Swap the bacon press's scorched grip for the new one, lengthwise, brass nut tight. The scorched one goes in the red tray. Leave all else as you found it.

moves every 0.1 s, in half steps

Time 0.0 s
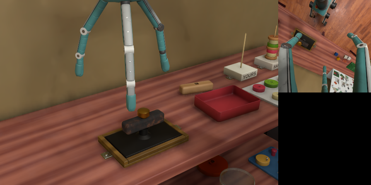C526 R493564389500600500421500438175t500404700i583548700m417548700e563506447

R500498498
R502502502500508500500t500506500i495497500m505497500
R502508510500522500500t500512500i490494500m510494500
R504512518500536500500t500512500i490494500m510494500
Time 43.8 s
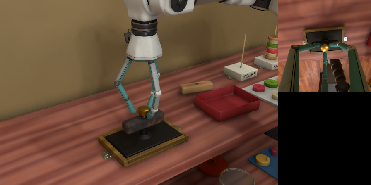C526 R501608438500600500600500499039t500474699i522514700m478513699e582539481

R500500498500532500500
R500500498500562500500
R500498498500592500500e504482498
R500498496500616500500
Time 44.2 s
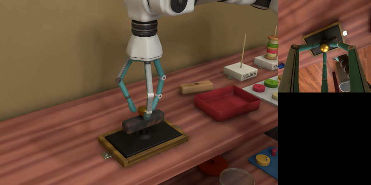C526 R501608438500600499593500462040t500473699i523514700m477513699e583539481

R500498496500628500500
R500498496500632498500e504476496
R500498498500634498500
R498498496500634500500
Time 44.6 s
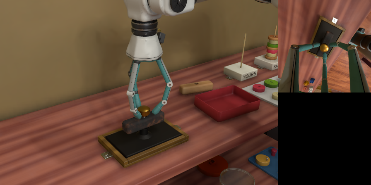C526 R501608438500600500542500409040t500473699i523514700m477513699e583534480

R500500496500634500500e502474494
R500500498500634500500
R500498498500634500500
R500498496500634500500e502468490
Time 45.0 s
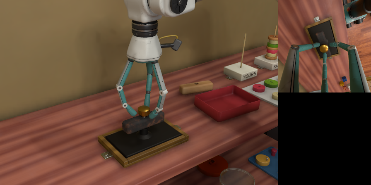C526 R501608438500600500467500406040t500473699i523514700m477513699e584530479

R498498496500634500500
R500498498500634498500
R500498498500634500500e500470488
R500498498500634500500
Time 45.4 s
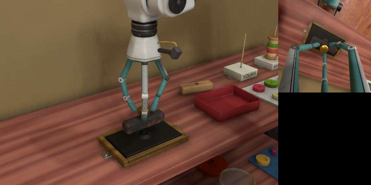C526 R501608438500600500411500455040t500473699i523514700m477513699e584524477

R500498496500634500500e504464486
R500498496500634500500
R498498498500634500500e500464482
R498498498500634500500
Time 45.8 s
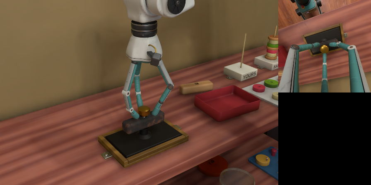C526 R501608438500600500405500530040t500473699i523514700m477513699e584518474

R500500498500634500500e500460478
R500498496500634500500
R500498496500634500500
R500498496500624500500t500504500i495497499m504498500e498464476
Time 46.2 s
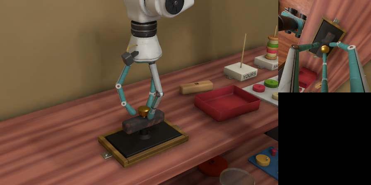C526 R501608438500600500452500588040t500473699i523514700m478513699e584512470

R500500498500602500500
R500498498500572500500t500504500i496497500m504498500
R500498498500540500500t500504500i497498500m499500500
Rt500504500i500501500
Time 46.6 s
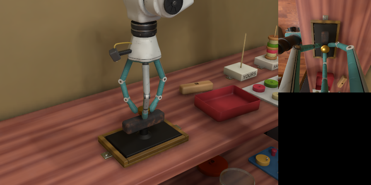C526 R501608438500600500490500599031t500479699i519510700m480512699e584507467

Rt500504501
Rt500504500
Rt500505500
R500498496500496500500t500503499i495497499m505497499
R500498498500480500500t500504498i493496498m506496498
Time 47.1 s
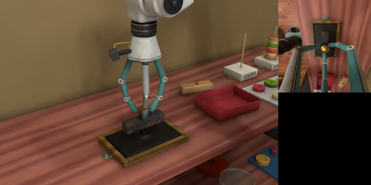C526 R501608438500600500490500599028t500483700i519511699m480511699e584507467

R502498498500456500500t500504498m506496498
R502498498502422500500t500505498i493496498m506497498e502524518
R502498496502396500500t500506498i492495497m508496498
R504498496500378500500e504538526
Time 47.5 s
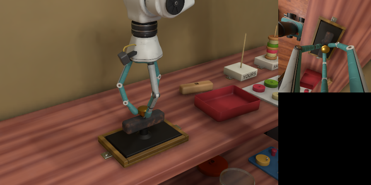C526 R502608438500600500448500585027t500483699i518510699m481511699e584510470

R504498498500372500500
R504498498500368500500i492495498
R502496498500368500500t500507498i490494497m510495497e506540524
R502496500500368500500t500508498i489493497m511494497
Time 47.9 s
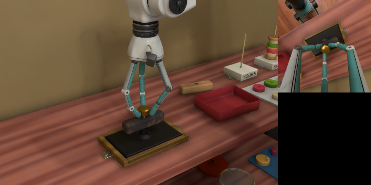C526 R502608438500600500404500527026t500484698i518510699m481511699e585517474

R502498500500368500500i488492496m512493496
R502498500500366500500i489492496e502536518
R500498500500366500500
R500498498500366500500t500507498i490493497m512495497
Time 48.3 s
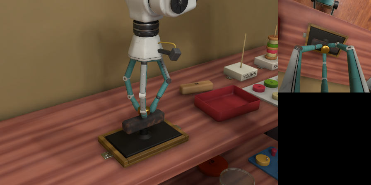C526 R502608438500600500412500453026t500484699i517510699m480510699e585523477

R500498498502368500500t500506498i492494497m511496497e502534514
R500498498500368500500t500507498i491494497m512495497
R500496498502368500500t500508498i490493497m514494496
R500498498500366500500e498530510
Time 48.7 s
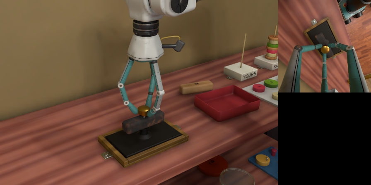C526 R502608439500600500469500405026t500484699i517510699m480511699e585529479

R498498498500366500500
R498498498500366500500
R498498498502368500500e496528506
R498498496502368500500
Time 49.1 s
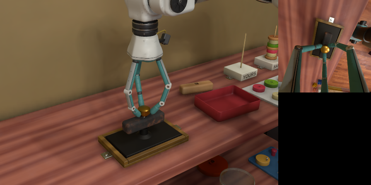C526 R502608439500600500543500410026t500483699i517509699m481511699e584534481

R498496496502370500500
R500498496500388500500e498520504
R500498496500412500500
R500498496500446500500
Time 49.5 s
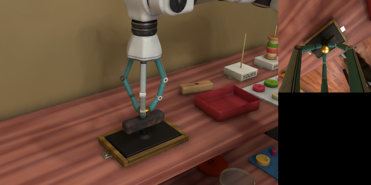C526 R501608439500600499585500447026t500483699i517509699m481510699e583537481

hold
Ri489495496m512494496
hold
hold
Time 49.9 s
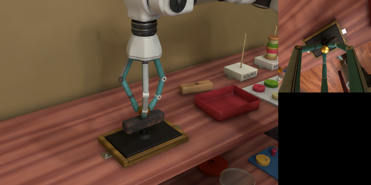C526 R501608439500600499591500457026t500483699i517509699m481510699e583538481

R502496498
R502492498
R502488498
R502484496
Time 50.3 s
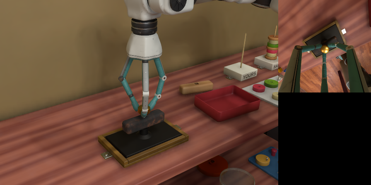C526 R501607439499600499591500458026t500483699i517509699m481510699e583538481

R502484496
hold
Rt500507498i491496497m510495497
Rt500505498i493497497m508495497
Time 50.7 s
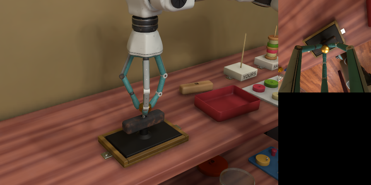C526 R502606439500600499590500457026t500483699i518509699m481510699e584537481

R498496498
hold
Ri492496498
hold
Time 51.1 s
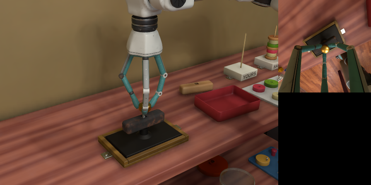C526 R501606439500600499590500457027t500483699i518510699m481510699e584537481

R500494496
R502482498
R508468504502504500500
R531470531502508500500
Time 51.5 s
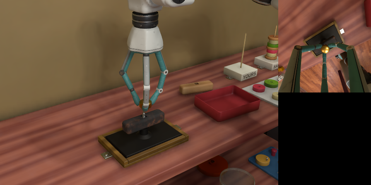C526 R502603440500600500590500456027t500483699i518510699m481510699e584536481

R559478557500512500500e571494531
R583492580500516498500t500506499i490495497m510494497e601502544
R594502592500518498500t500508498i489494496m512494496e611506542
R596512594500518498500i488493496m512493496e617516540
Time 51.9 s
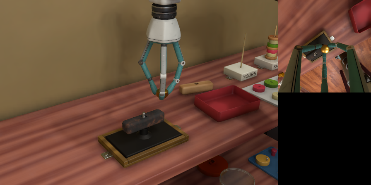C526 R515602453500600500586500448026t500483699i518509699m481510699e598535487

R592526590500518498500e611526534
R577558573500518498500e594540528
R559586555500518498500e570552521
R535602533502516498500e548556517
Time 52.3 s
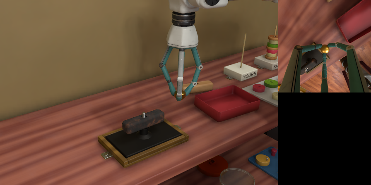C526 R528612466500600499580499440026t500483699i518509699m481510699e614541492

R518602516502514500500e522556510
R506584504e510542506
R502562500e506534504
R500542496500502500500
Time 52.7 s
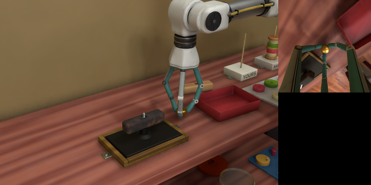C526 R529626467500600500577500436026t500483699i517509699m481510699e617548493

R500528496t500506498i492496497m509495497
R500516496t500502499i497499499m503498499
Rt500499500i501500500m499500500
Rt500499500i501500500m499501500
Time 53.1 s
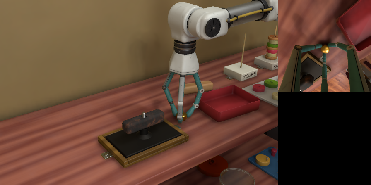C526 R529629467500600500576499436029t500482699i519510699m480511699e617550494

Rt500498500i501501500m498501500
Rt500498500i502501500m498501500
Rt500493500i505503500m495503500
Rt500492500m496503500
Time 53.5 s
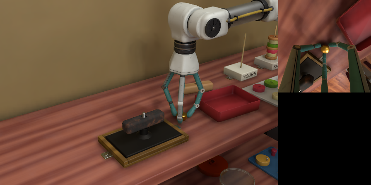C526 R529629467500600500576499436038t500477699i522512699m476513699e617550494

Rt500493500m498502500
Ri501501500
R500488498t500498500i501502500
R500474498
